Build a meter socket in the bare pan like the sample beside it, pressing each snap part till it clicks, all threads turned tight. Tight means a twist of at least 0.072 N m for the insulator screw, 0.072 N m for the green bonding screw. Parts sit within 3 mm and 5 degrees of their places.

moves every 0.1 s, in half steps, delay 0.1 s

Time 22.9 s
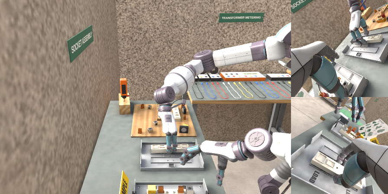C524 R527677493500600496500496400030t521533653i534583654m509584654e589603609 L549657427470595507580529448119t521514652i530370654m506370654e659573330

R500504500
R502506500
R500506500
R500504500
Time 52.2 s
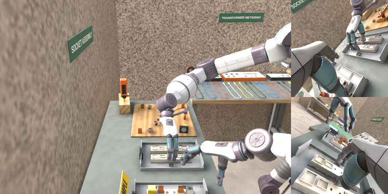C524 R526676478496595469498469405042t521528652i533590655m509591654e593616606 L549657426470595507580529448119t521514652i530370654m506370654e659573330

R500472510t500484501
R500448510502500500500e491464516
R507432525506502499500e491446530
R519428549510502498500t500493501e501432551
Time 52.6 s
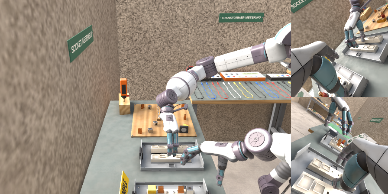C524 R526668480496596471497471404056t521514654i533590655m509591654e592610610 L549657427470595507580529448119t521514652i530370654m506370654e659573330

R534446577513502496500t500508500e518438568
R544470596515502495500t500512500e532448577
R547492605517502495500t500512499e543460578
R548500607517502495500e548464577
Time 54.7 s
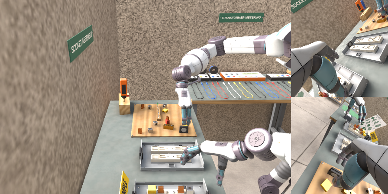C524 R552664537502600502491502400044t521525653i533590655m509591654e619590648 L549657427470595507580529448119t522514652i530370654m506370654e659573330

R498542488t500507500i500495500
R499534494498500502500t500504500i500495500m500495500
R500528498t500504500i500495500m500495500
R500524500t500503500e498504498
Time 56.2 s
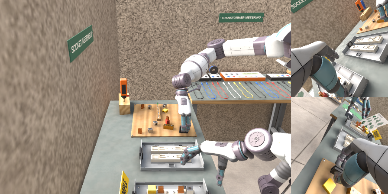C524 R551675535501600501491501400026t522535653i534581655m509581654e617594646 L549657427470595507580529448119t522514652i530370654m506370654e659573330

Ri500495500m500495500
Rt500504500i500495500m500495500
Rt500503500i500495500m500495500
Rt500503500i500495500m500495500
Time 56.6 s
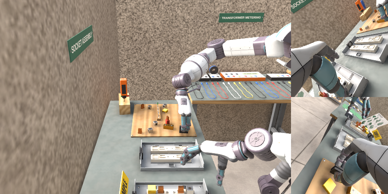C524 R551675535501600501491501400015t522539653i534575655m509575654e617594646 L549657427470595507580529448119t521514652i530370654m506370654e659573330

Rt500499500i500499500m499500500
Rt500508498i499497499m499497499
Rt501516495i499494497m499494497
Rt502521493i498491496m500491495
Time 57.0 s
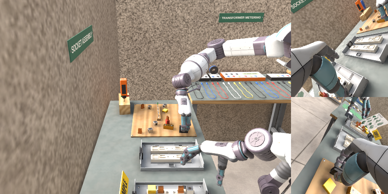C524 R551675535501600501491501400014t521539653i534573655m509573655e617594646 L549657427470595507580529448119t521514652i530370654m506370654e659573330

R500490500500504500500
R500472498500510500500t502519494i498490497m499490496
R501454494500520500500
R503448485500530500500
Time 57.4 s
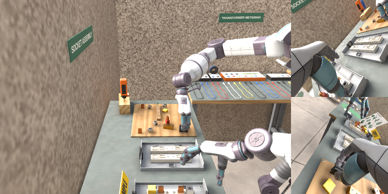C524 R551672535501600501487501401011t521542652i533573654m509573654e618592647 L549657427470595507580529448119t521514652i530370654m506370654e659573330

R506452477500536500500
R508460464500538502500
R508470456500538502500e489484494
R509478450500538500500e481494487
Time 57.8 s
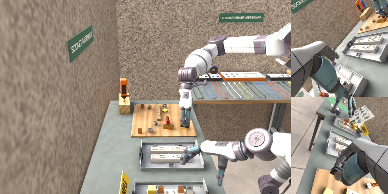C524 R552663530500600501463501407011t521541652i533572654m508572654e618588648 L549657427470595507580529448119t522514652i530370654m506370654e659573330

R509486448498540500500e478506482
R510492445498540500500
R510494443498538502500
R510496443500538500500
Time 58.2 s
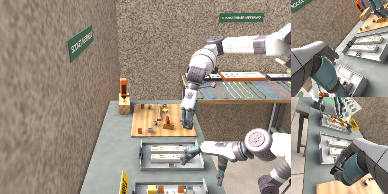C524 R554660520501600501439501421011t521541652i533572654m508572654e613591643 L549657427470595507580529448119t521514652i530370654m506370654e659573330

R510500443500540500500
R508500444500540502500
R510502445500538502500e460534446
R510500445500538500500e457532441
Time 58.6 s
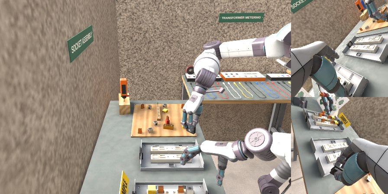C524 R556660509501600500420501440011t521541652i533572654m508572654e606598634 L549657427470595507580529448119t521514652i530370654m506370654e659573330

R510500443500540500500e453534433
R510502443500540500500e454538427
R510502443500538502500e453536421
R510500443502538502500
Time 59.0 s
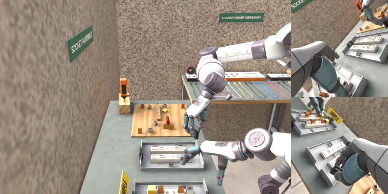C524 R557660499501600500408501460011t521541652i533572654m508572654e599603624 L549657427470595507580529448119t522514652i530370654m506370654e659573330

R512504443502538500500
R512506445502538500500
R508514456502534500500 L500500500
R507526470502526502500
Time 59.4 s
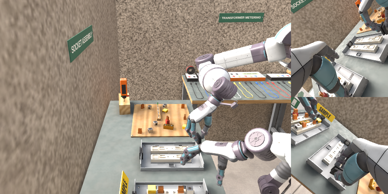C524 R559660487501600500401500489011t521541652i533572654m508572654e590613603 L549657427470595507580529448119t522514652i530370654m506370654e659573330

R503530485500516502500e494520469
R501522496500508500500e499510486
R500508500
R502504500
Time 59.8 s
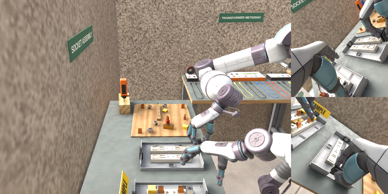C524 R560665484500600500400500499011t521541652i533572654m508572654e589615599 L549657427470595507580529448119t521514652i530370654m506370654e659573330

hold
hold
hold
hold
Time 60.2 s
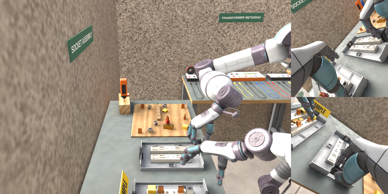C524 R560665484500600500400500499011t521541652i533572654m508572654e589616599 L549657427470595507580529448119t521514652i530370654m506370654e659573330

R502506500501500504500
R504510497499500506500
R504512497
R502508498
R500508500
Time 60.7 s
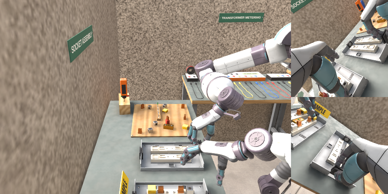C524 R560667483498600500400498499011t521541652i533572654m508572654e590617599 L549657427470595507580529448119t521514652i530370654m506370654e659573330

R500510500t501519494
R498514500
R500518500
R500522500
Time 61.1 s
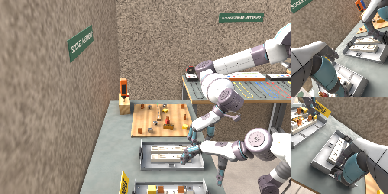C524 R560669483498600500400498499011t521541652i533572654m508572654e591619599 L549657427470595507580529448119t521514652i530370654m506370654e659573330

R500522500e504506501
R500516500e502502502
hold
hold
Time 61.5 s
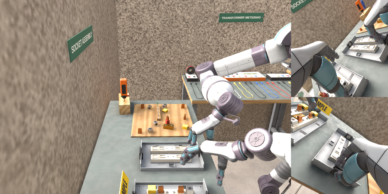C524 R560673483498600500400498499011t521541652i533572654m508572654e591620599 L549657427470595507580529448119t521514652i530370654m506370654e659573330

hold
R500506500t501523492i498488495m500489494
R498514500498502500500t503532487i497483493m499484492
R498518500t503533486
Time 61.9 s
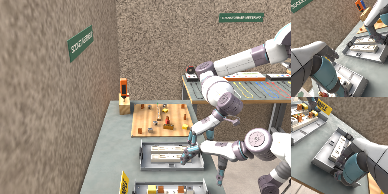C524 R560674483498600500400498499010t521541652i533572654m509572654e591620599 L549657427470595507580529448119t521514652i530370654m506370654e659573330

R500514500t503534486i497483493m499484492
R500510500
R500514500
R500520500
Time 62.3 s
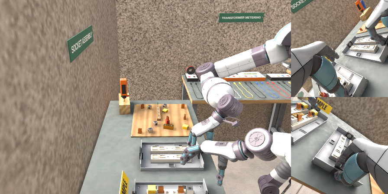C524 R560675483497600499400497500009t521542652i533572654m509572654e592621599 L549657427469595507580529448119t521514652i530370654m506370654e659573330

R500526502
R498532502t505534486
R498534500e502508500
R498536500
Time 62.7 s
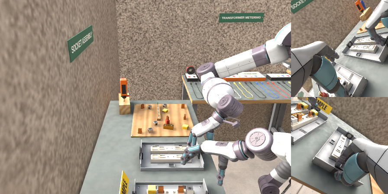C524 R560676483497600498400497500009t521542652i533572654m509572653e593622599 L550657427469595507580529448119t521514652i530370654m506370654e659573330

hold
hold
R498524502
R498514502
R498508500
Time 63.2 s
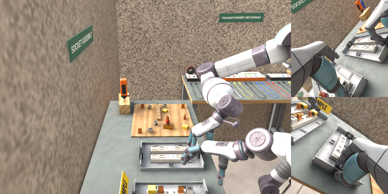C524 R560676483497600498400497500009t521542652i533572654m509572653e592622599 L550657427470595507580529448119t522514652i530370654m506370654e659573330

R498502500
R498500500
hold
hold
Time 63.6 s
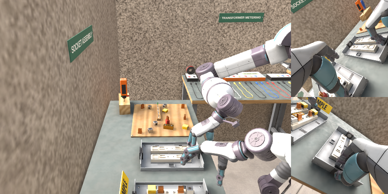C524 R560676483498600499400498500010t521542652i533572654m509572654e592622599 L549657427470595507580529448119t521514652i530370654m506370654e659573330

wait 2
Rt502518494i499491497m499491496
R498498500t499500500i500499500m500499500
R498494500t500499500i500501500m500501500
R500490500
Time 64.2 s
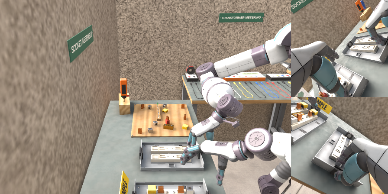C524 R560675483497600499400497500013t521539653i533573655m509573654e592621599 L549657427469595507580529448119t521514652i530370654m506370654e659573330

R500482500t500501499i500501499m500501499
R500474500t500500499i500501500m500501500e492484499
R500464500t500497500i500505500m500505500e489478498
R500458500t500496500i500506500m500506500e487478498
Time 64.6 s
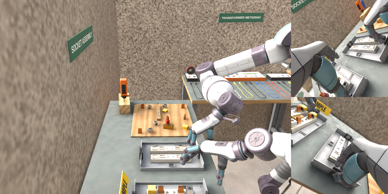C524 R560671483497600499400497500015t521539652i533574654m509574654e591620599 L549657427469595507580529448119t522514652i530370654m506370654e659573330

R502454500m500505500e487478498
R502454500t500499501i501503501
R500462500i501501501m500501501
R500480500
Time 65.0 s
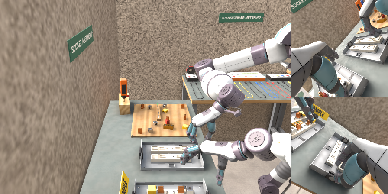C524 R560662483497600499400497500024t521535653i533580655m509580654e589615599 L549657427469595507580529448119t521514652i530370654m506370654e659573330

R500494500
hold
R500500500
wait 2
Rt501498500i500503500m500500499
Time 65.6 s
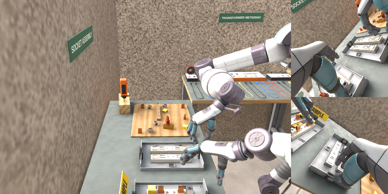C524 R560660483497600499400497500024t521536653i534580655m509580655e588614599 L549657427470595507580529448119t521514652i530370654m506370654e659573330

Rt500488502i498515503m499491493
Rt500471503i497532503m498477472
Rt500461500i493540499m498475453
Rt501462496i491534495m501485455
Rm501498469
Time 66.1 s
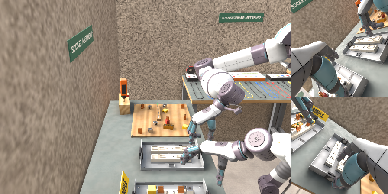C524 R560660483497600499400497500061t521504656i529616657m508555617e588614599 L549657427470595507580529448119t521514652i530370654m506370654e659573330

Ri494508497m501500485
Rt500496499m500500492
hold
Rt500503501i500497501m500500498
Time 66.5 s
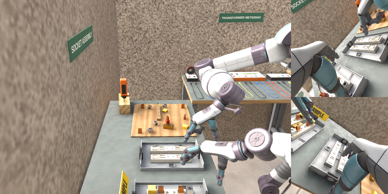C524 R560660483497600499400497500085t522486652i522629653m508554594e588614599 L549657427470595507580529448119t521514652i530370654m506370654e659573330

R491500520500502500500t500509502i500490502
R477500553500506498500t500511501i500487502
R462500584500510498500t500511501i500487501e529482570
R457500597500510498500t500509500i500489500e535476581
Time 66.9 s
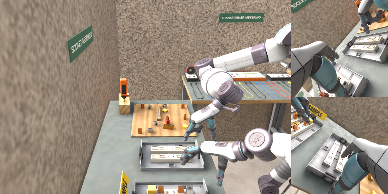C524 R557660489498600499400498503070t522496654i522618655m508554593e592613607 L549657426470595507580529448119t521514652i530370654m506370654e659573330

R455500602502510500500t500509500i500490500e539474580
R455502602502510498500t500510500i500489500e542478578
R455500602502512498500t500510500i500496500e544478573
R453502602500512498500t500509500i500496500e543478569
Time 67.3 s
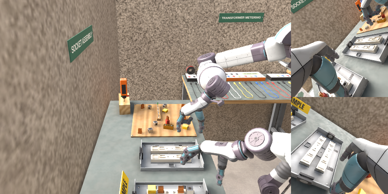C524 R549660510499600500400499510052t522507654i522604655m508554593e600608622 L549657427469595507580529448119t521514652i530370654m506370654e659573330

R453502602500512500500t500501500i500497500e544478565
R455508602502510500500t500512499i501483498m500500497e543480559
R455508600502510500500t499500500i500499500m500500499e544482553
R455514600500512498500t500501500i499500500e543486549
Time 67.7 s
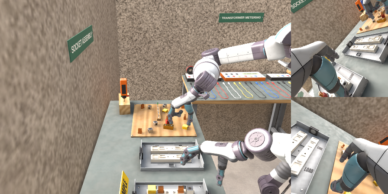C524 R541661527500600500401500517043t522513654i522599655m508555593e606605632 L549657427469595507580529448119t521514652i530370654m506370654e659573330

R461524586500510498500t500497500i499508501m500500502e537492538
R471536566500508500500
R483534540i500502500
R491522520500504500500
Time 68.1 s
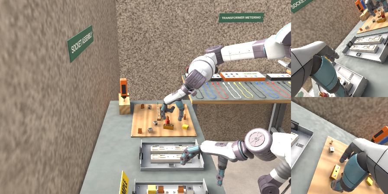C524 R533666546501600500403501524043t522515653i521601655m508554593e615604640 L549657427470595507580529448119t521514652i530370654m506370654e659573330

R495508507
R498502502
hold
hold
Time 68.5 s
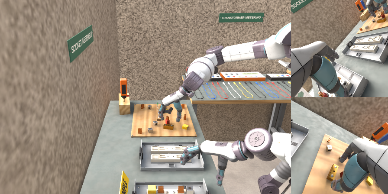C524 R532668547501600500403501525043t522515653i521601655m508555593e615604640 L549657427470595507580529448119t521514652i530370654m506370654e659573330

R498504500
R493518497502500502500
R489532494
R491538494
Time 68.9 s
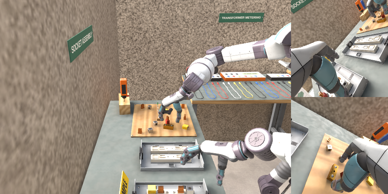C524 R531672547501600501403500525043t522515653i521601655m508555593e615606639 L549657427470595507580529448119t521514652i530370654m506370654e659573330

R493534497
R498528500e502506498
R500524500
R500516500
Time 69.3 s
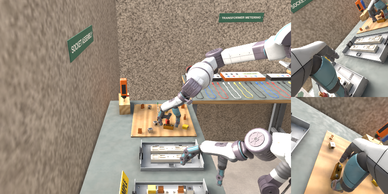C524 R530677547501600501403500525043t522515653i521601655m508555593e615608638 L549657427470595507580529448119t522514652i530370654m506370654e659573330

R502512500
hold
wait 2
Rt499504500i500497500
Rt499505500i500495500
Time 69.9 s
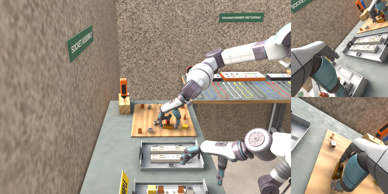C524 R530679547501600501403500525043t522515653i521601655m508555593e615609638 L549657427470595507580529448119t522514652i530370654m506370654e659573330

Rt500505500
Rt500504500i500495500
Rt500504500i500495500
Rt500504500i500494500
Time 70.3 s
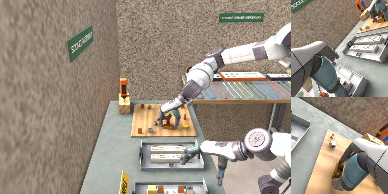C524 R530679547501600501403500525034t521521653i521595655m508554593e615609638 L549657427470595507580529448119t521514652i530370654m506370654e659573330

Rt500504500i500499500
Ri501496499m500500499
Rt501508499i501491499m500500496
Rt502511498i502487498
R500490500500498500500m500500496
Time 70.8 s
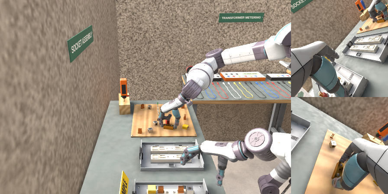C524 R530679547501600501403500525032t521522653i522593655m508555590e615609638 L549657427470595507580529448119t521514652i530370654m506370654e659573330

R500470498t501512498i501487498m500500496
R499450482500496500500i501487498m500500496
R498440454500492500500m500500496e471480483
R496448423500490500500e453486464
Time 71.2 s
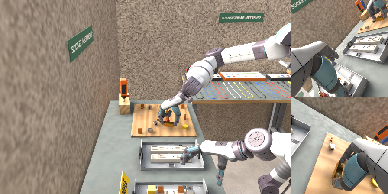C524 R530673545501600501403500523032t522522653i522593655m509555586e614607638 L549657427469595507580529448119t521514652i530370654m506370654e659573330

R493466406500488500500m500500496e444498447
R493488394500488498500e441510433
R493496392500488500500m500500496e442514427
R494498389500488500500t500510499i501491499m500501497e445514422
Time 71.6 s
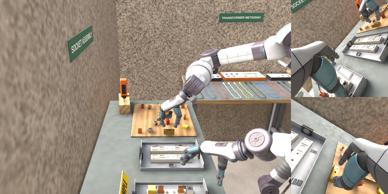C524 R528667523501600501401500514016t522532652i523582653m509555581e601607625 L549657427470595507580529448119t521514652i530370654m506370654e659573330

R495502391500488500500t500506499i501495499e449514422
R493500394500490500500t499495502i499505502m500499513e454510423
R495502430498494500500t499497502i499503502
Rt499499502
